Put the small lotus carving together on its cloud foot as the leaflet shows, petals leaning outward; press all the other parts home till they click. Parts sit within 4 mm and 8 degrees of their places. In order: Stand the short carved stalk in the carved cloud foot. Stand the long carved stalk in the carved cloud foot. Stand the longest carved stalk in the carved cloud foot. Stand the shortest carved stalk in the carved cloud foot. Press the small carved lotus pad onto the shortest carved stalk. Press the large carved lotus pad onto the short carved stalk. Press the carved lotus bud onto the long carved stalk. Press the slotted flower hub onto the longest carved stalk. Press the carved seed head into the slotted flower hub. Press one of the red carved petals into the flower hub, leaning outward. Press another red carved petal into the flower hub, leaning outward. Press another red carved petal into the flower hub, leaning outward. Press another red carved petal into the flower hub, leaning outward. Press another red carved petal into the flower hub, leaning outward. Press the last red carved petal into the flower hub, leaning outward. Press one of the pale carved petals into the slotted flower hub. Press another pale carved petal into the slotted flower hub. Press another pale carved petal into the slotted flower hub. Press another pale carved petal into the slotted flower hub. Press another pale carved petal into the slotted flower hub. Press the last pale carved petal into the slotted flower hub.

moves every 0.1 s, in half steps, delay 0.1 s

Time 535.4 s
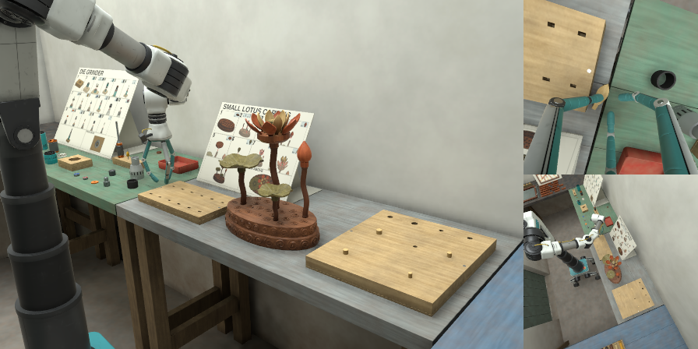C518 R411634642499600503448497585034t500477699i521512699m480512699e437536557

R497522500
R497516500
R499512499
R499512501
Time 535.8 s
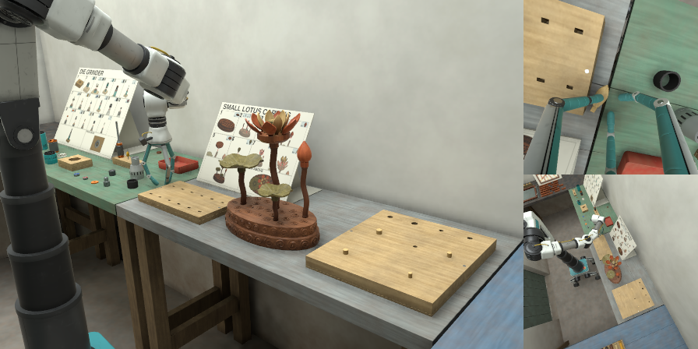C518 R411636642499600503448497585033t500477699i521512699m480512699e435537558

R500512503t500499501
R503510506
R507510507
R512510513
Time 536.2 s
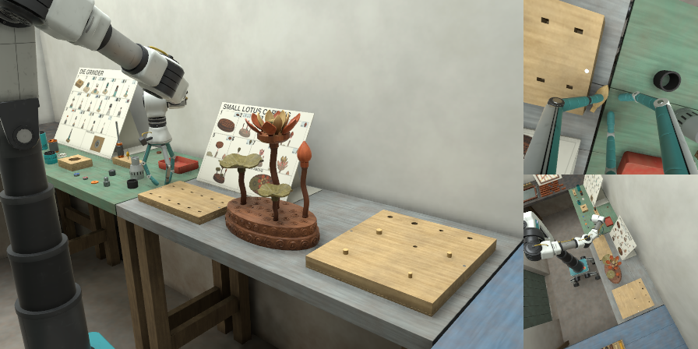C518 R411636642499600502448497585034t500477699i521512699m480512699e434536559

R516512515t500499502
R519510518
R523510519t500498502
R527512521t500497502
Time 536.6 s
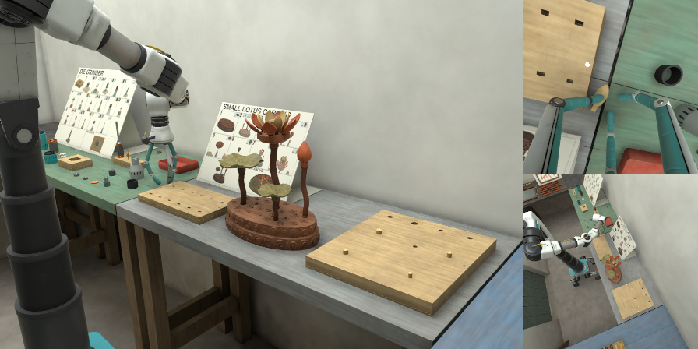C518 R413636645499600502448497585033t500478699i521512699m480512699e432536560

R527512521
R527510521
R528510518t500495501
R532512517
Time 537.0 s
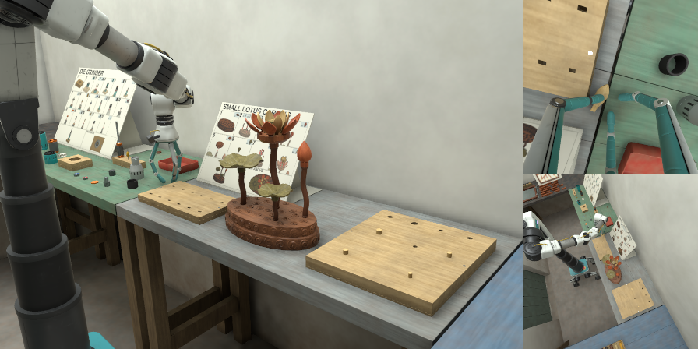C518 R416636648499600502448497585033t500478699i521512699m480512699e429534563

R529512514
R528512512t500495502
R525510510
R521510508
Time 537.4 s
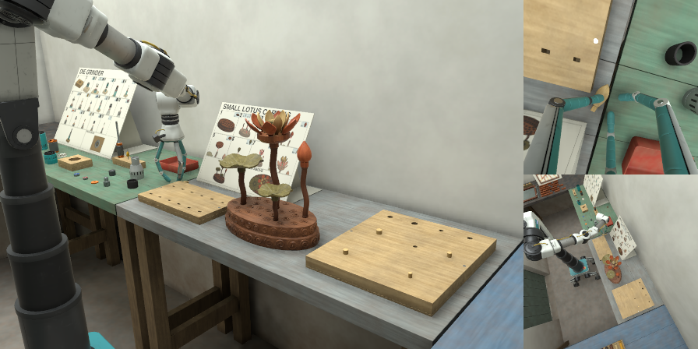C518 R420636651499600502448497586033t500478699i521512699m480512699e427532565

R515510505t500494502
R510510502
R507508499t500494502
R503500497
